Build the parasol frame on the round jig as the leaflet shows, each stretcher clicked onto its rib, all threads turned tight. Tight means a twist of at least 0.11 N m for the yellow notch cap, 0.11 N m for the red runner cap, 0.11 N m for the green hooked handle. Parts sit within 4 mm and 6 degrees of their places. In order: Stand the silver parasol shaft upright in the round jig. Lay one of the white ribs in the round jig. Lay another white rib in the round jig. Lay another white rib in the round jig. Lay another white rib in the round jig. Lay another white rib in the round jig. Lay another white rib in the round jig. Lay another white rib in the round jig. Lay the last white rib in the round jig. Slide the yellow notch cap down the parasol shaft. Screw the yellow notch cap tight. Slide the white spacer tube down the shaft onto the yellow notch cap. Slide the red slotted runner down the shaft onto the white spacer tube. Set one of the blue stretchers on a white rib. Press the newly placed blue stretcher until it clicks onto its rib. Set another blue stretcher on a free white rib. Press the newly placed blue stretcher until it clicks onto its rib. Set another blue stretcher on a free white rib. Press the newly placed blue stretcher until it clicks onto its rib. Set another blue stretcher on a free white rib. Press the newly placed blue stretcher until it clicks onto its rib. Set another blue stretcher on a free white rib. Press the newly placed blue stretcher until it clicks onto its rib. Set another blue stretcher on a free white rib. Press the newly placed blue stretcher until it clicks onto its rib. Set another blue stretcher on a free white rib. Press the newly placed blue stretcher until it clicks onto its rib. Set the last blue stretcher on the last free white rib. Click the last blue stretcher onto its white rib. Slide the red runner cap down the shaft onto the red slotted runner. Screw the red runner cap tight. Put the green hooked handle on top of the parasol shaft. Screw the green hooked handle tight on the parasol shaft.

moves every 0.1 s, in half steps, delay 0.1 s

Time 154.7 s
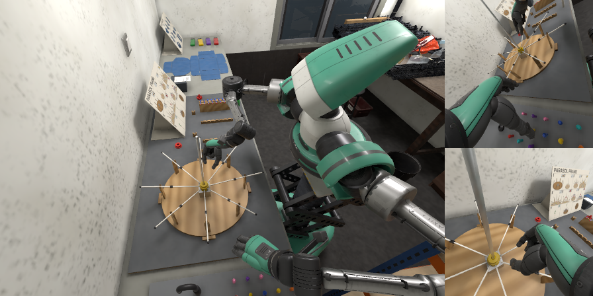C547 R484667391477591466421503561018t515524624i515569626m507544573r490540565l479539558e509633472 L523664297500600500568500427096t515512623i521394624m504394625r488393622l472396602e620610273

R509464608497458480500r500500501l500500501e595492646
R514476604498460479500m500500501
R517486601500460478500
R522490603501458480500
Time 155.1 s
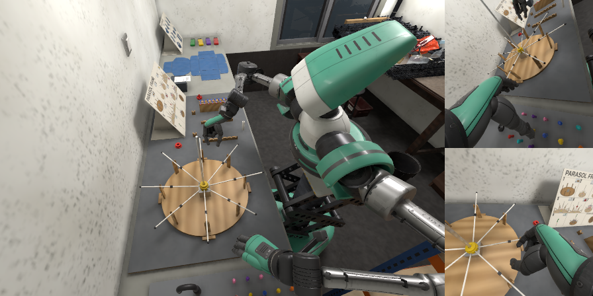C547 R487660413502592461407516534017t515524624i515569626m506544574r490540566l479539559e528629502 L523664297500600500568500427096t515512623i521394624m504394625r488393622l472396602e620610273

R526496608502456484500
R530502613503454490500
R536510615500454496500
R541516613499454503500
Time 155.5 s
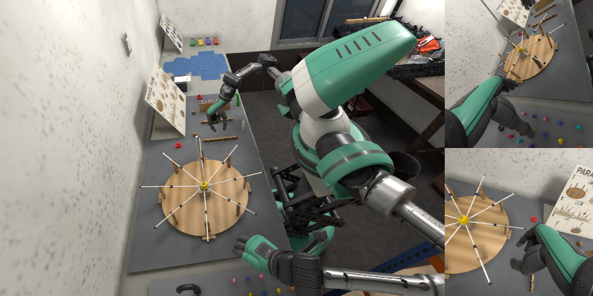C547 R494660436523591466403525503017t515524624i515569626m507544574r490540566l479539559e554627518 L523664297500600500568500427096t515512623i521394624m504394625r488393622l472396602e620610273

R545522611497454508500
R548528608494454513500e636486502
R551534605489454517500
R555544599485454517500
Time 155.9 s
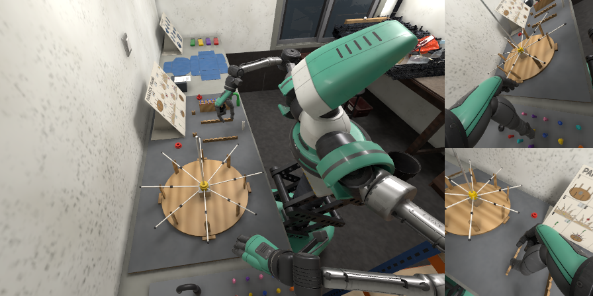C547 R504665459527592471406518470017t515524624i515569626m507544574r490540566l479539559e584623522 L523664297500600500568500427096t515512623i521394624m504394625r488393622l472396602e620610273

R557556594485456517500
R561566580486462514500e566520481
R561572564489470511500e551522483
R553568544492482507500
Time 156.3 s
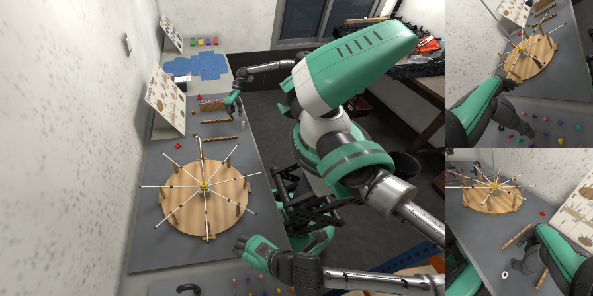C547 R517678477526591468418503443017t515524624i515569626m507544574r490540566l479539559e604625518 L523664297500600500568500427096t515512623i521394624m504394625r488393622l472396602e620610273

R540556527495492504500
R522532513
R508510503
R500500500502498499500
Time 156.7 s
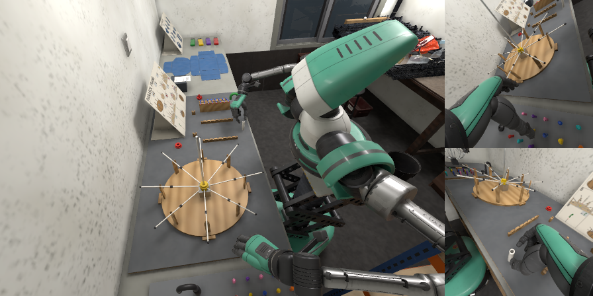C547 R524688482525591466421499439017t515524624i515569626m507544574r490540566l479539559e610627515 L523664297500600500568500427096t515512623i521394624m504394625r488393622l472396602e620610273

R500500500
hold
hold
R503506497
R505514496
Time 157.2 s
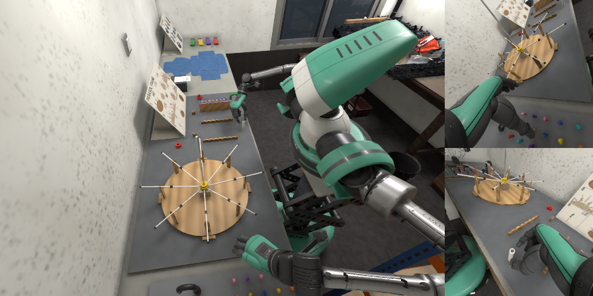C547 R524688482525591467421499438017t515524624i515569626m507544574r490540566l479539559e610627515 L523664297500600500568500427096t515512623i521394624m504394625r488393622l472396602e620610273

R506520493
R506520493
R506518493
R505512496t500503500i500495500
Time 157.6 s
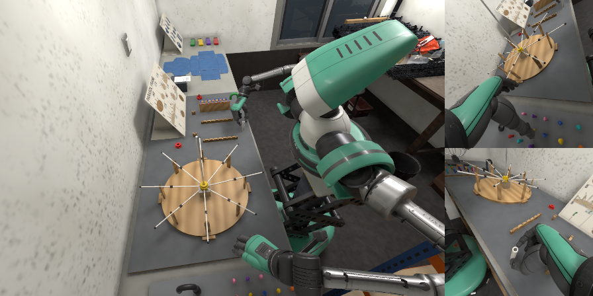C547 R525692481525591467421499438017t515524624i515569626m507544574r490540566l479539559e610627515 L523664297500600500568500427096t515512623i521394624m504394625r488393622l472396602e620610273

R503506497t500505500i500493500
R500502500t500505500i500493500
Rt500505500i501493500
Rt500504500i501493500
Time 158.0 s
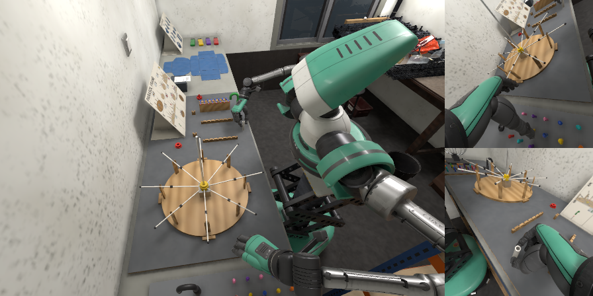C547 R526694480525591467421499438010t515528624i515563626m507544574r490540566l479539559e610627515 L523664297500600500568500427096t515512623i521394624m504394625r488393622l472396602e620610273

Rt500504500i501493500
Rt500504500i501493499
Rt500503499i501495498
Rt500507498i501491497m500500497r500500498l500500498
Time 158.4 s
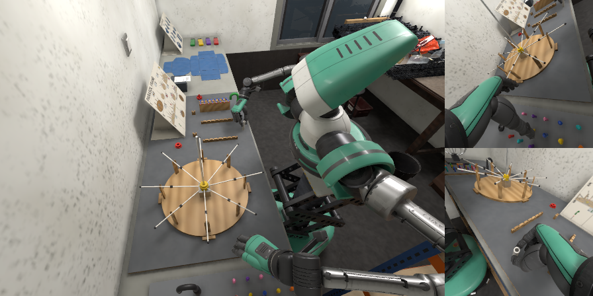C547 R525693480525591467421499438004t515532625i516557627m506544574r490540566l479539559e610627515 L523664297500600500568500427096t515512623i521394624m504394625r488393622l472396602e620610273

Rr500500497l501500497
R500498500t501509498i501491497m500500497
R502488499m500500497r500500497l501501498
R501474497m500500497r500500497l500500498
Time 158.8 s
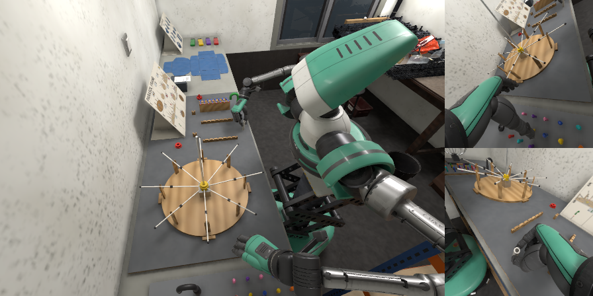C547 R525693480525591467421499438003t514532624i516556626m507544572r490540563l479539557e610627515 L523664297500600500568500427096t515512623i521394624m504394625r488393622l472396602e620610273

R495454487t501508498m500500497l500500498
R487436471500496500500m500500497r500500497l500500498
R476420449499492498500e478500510
R468410427499490498500m500500497l500501498e458504518
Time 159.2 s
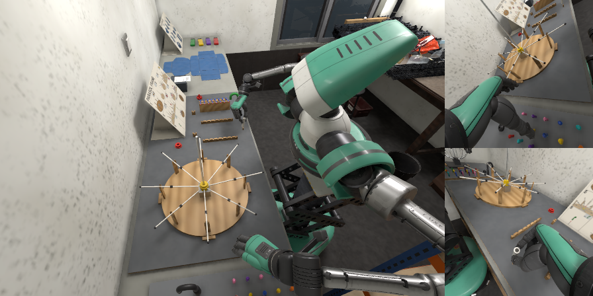C547 R524684477525591467422499438003t515532625i516556626m507544568r490540560l479540554e611625515 L523664297500600500568500427096t515512623i521394624m504394625r488393622l472396602e620610273

R460406413500486500500r499501498e437504526
R458408407498484501500
R456412403497484499500
R456414401497486499500
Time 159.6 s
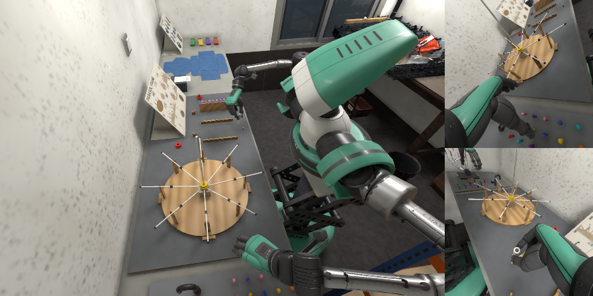C547 R517665460529591470428500430003t515532625i516556626m507544565r490541558l479541552e597626520 L523664297500600500568500427096t515512623i521394624m504394625r488393622l472396602e620610273

R453416400498486501500
R453418400498486501500
R452418398498486501500
R452420398498484501500
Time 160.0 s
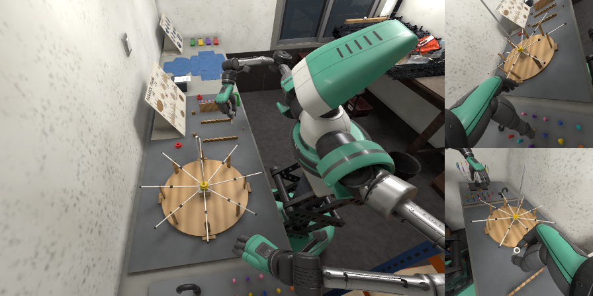C547 R507647440532591473436500423003t515532625i516556626m507544565r490541558l478541552e570625522 L523664297500600500568500427096t515512623i521394624m504394625r488393622l472396602e620610273

R454422396498484501500
R453422394498486501500e370468428
R453422394498486501500
R453424394499486503500
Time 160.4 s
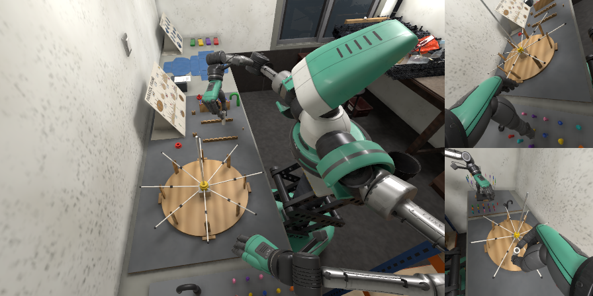C547 R497630418535591477446499416003t515532625i516556626m507544565r490541558l478541552e539621510 L523664297500600500568500427096t515512623i521394624m504394625r488393622l472396602e620610273

R452428392501484502500
R452430392501484502500
R451432390500486500500e440446377
R453436394498488501500t502508498m500501499r500501499
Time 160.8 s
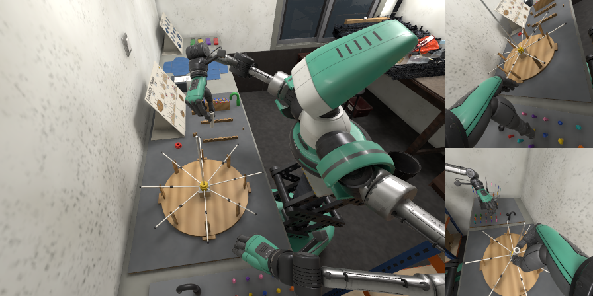C547 R486614395538591481456500410003t515532625i516556626m507544565r490541558l478541552e518612487 L523664297500600500568500427096t515512623i521394624m504394625r488393622l472396602e620610273

R459450409499492503500
R468466429499496503500
R481482462
hold
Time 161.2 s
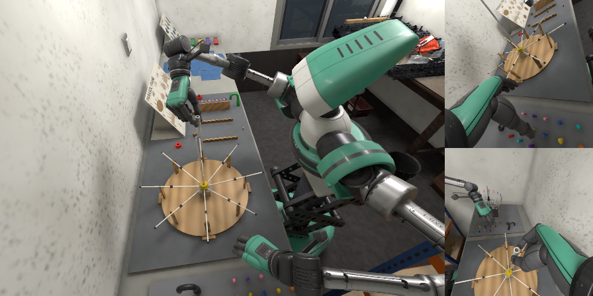C547 R478603376539591484462500407004t516532625i516556626m507545564r490542557l478541552e511603463 L523664297500600500568500427096t515512623i521394624m504394625r488393622l472396602e620610273

R499500503
hold
hold
R497504499502500499500
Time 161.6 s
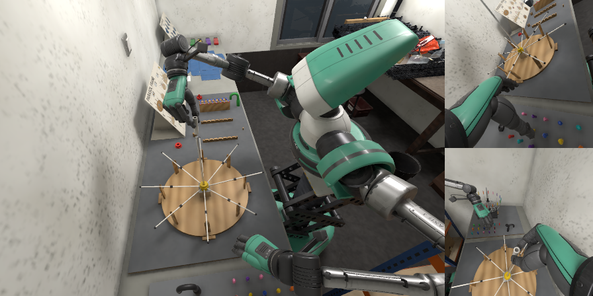C547 R477602374538591483462499407004t516532625i516556626m507545564r490542557l478541552e511602461 L523664298500600500568500427096t515512623i521394624m504394625r488393622l472396602e620610273

R497508499506500498500
R497510499507500497500
R497512499506500498500
R497514499504500499500
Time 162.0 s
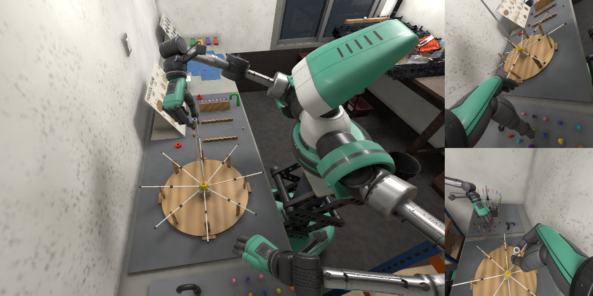C547 R477603374540591486462503408004t516532625i516556626m507545564r490542557l478541552e511602459 L523664297500600500568500427096t515512623i521394624m504394625r488393622l472396602e620610273

R498514501504500499500
R500510500
R500506500
hold
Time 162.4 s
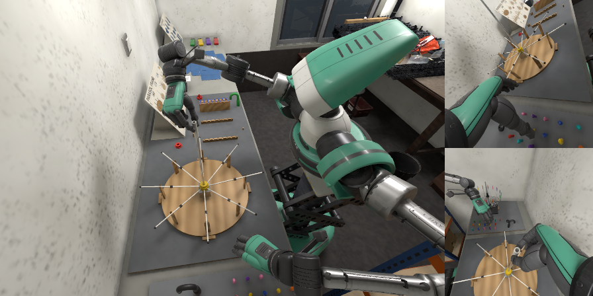C547 R476606374541591489462505408004t516532625i516556626m507545564r490542557l478541552e510603459 L523664297500600500568500427096t515512623i521394624m504394625r488393622l472396602e620610273

hold
hold
R502508499501500502500
R504520499501498504500
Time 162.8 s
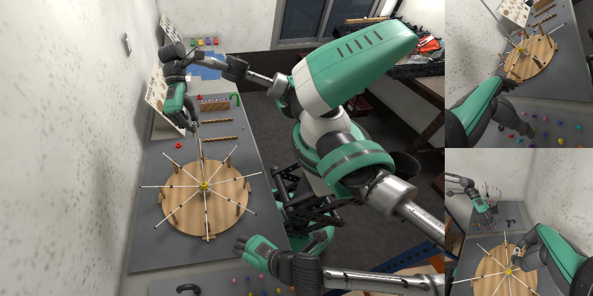C547 R476607374540591489462505408004t516532625i516556626m507545564r490542557l478541552e510603459 L523664297500600500568500427096t515512623i521394624m504394625r488393622l472396602e620610273

R504536499502498506500
R502550499e497516520
R500566500503500501500t500509498i501492498
R500578500
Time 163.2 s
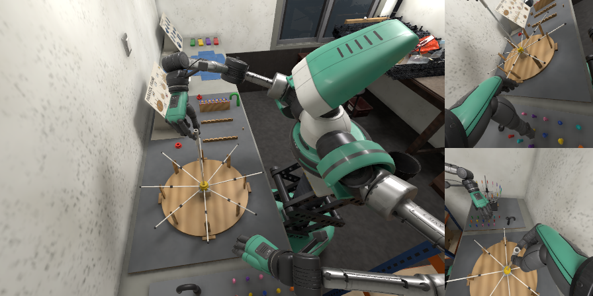C547 R476616374538592490463506407004t516532625i516556626m507545564r490542557l478541552e510606462 L523664297500600500568500427096t515512623i521394624m504394625r488393622l472396602e620610273

R500588500
R500594500
R500596500e499542524
R500598500e500538522
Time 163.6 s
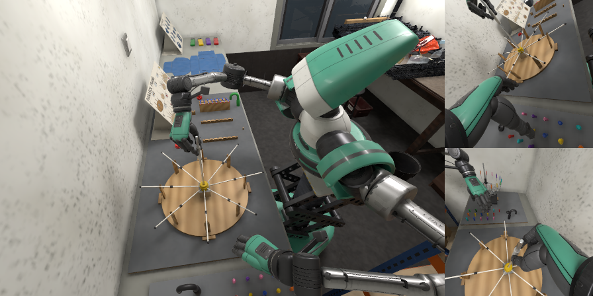C547 R476635373538592491463506407004t515532625i516557626m507545564r490542557l478541552e509615467 L523664297500600500568500427096t515512623i521394624m504394625r488393622l472396602e620610273

R500598500499502503500e502540523
R500596500e503540518
R500590500500500500500
R500584500
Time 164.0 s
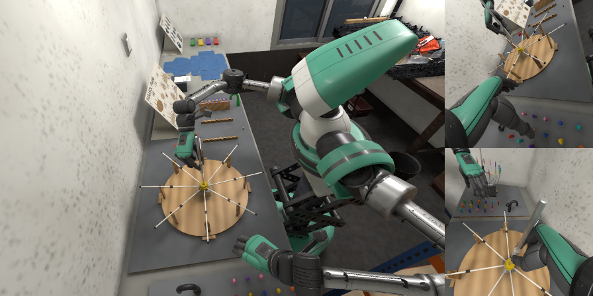C547 R476656373537592490462506408004t515532625i516557626m507545564r490542557l478541552e509623471 L523664297500600500568500427096t515512623i521394624m504394625r488393622l472396602e620610273

R500568500
R500552500
R500538500
R500528500
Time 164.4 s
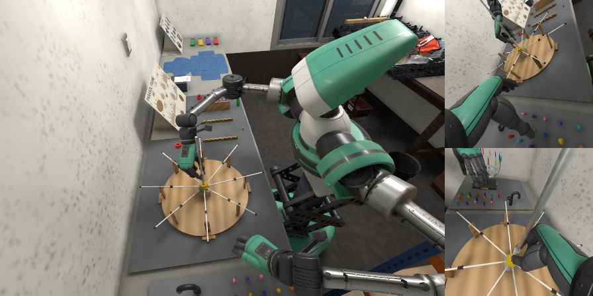C547 R476669373538592491462506408004t515532625i516557626m507545564r490542557l478541552e509631472 L523664297500600500568500427096t515512623i521394624m504394625r488393622l472396602e620610273

R500520500
R500514500t501506498i501494498
R500508500t500502499i500498499
Rt500499500i500501500
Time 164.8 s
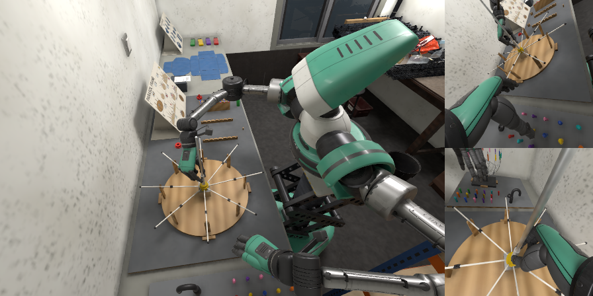C547 R476673373538592490462506408004t515532625i516556626m507545564r490542557l478541552e510633472 L523664297500600500568500427096t515512623i521394624m504394625r488393622l472396602e620610273

Ri500502500
R500500500t500499500i500502500
Rt500498500i500503500
Rt500495500i499507500m500500502r500500501l500500501
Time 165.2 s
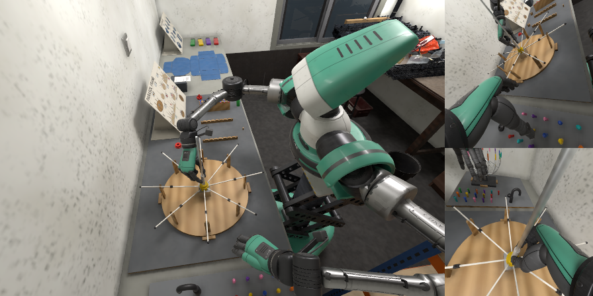C547 R476674373537592491462506408007t515530625i516558626m507545564r490542557l478541552e510633472 L523664297500600500568500427096t515512623i521394624m504394625r488393622l472396602e620610273

Rt500492500i499510500m500499505r500500503
Rt500496499i499507499m500500504r500499503l501497503
Rt500500499m500499506r500497504l501497504
Rm499499505r500498504
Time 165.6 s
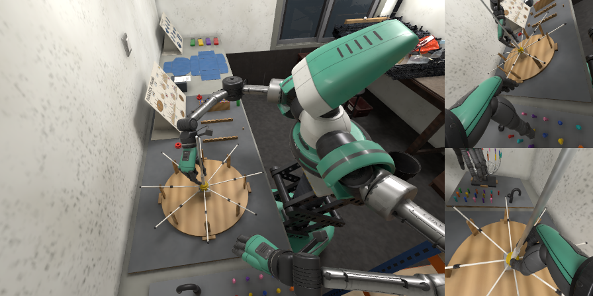C547 R476674373537592490462506408017t515524624i515567626m507545569r490541560l479539555e510633472 L523664297500600500568500427096t515512623i521394624m504394625r488393622l472396602e620610273

Rt500502500r500499503
Rm500500502r500500502l500500501
Rr500500502l500500501
Rm500500501
Rl501501501
Rr500501501
R500498500r500501501l500501501
R495490504e498490501
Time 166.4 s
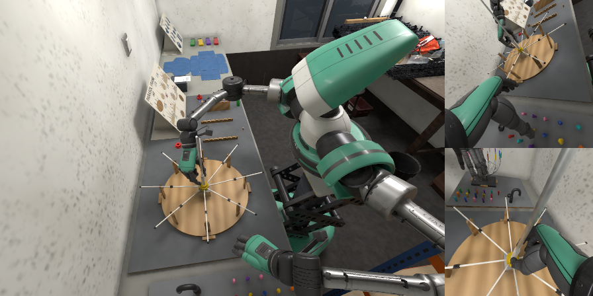C547 R476673373537592490462506408014t515526624i515568625m506543574r490539565l479538558e510633472 L523664297500600500568500427096t515512623i521394624m504394625r488393622l472396602e620610273

R488482507l500500501e498486501
R478470510
R472460517t500496500i500503500
R471460535500504500500t500491500i500509500
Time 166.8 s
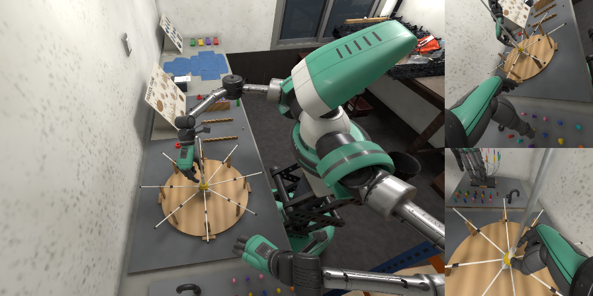C547 R473670374537592490462506408014t515526624i515568625m506543574r490540566l479539559e509631472 L523664297500600500568500427096t515512623i521394624m504394625r488393622l472396602e620610273

R473466558500510500500t500490500i500510500
R479474585501518502500
R486482608501524502500e543488589
R491492621501530502500e554488597
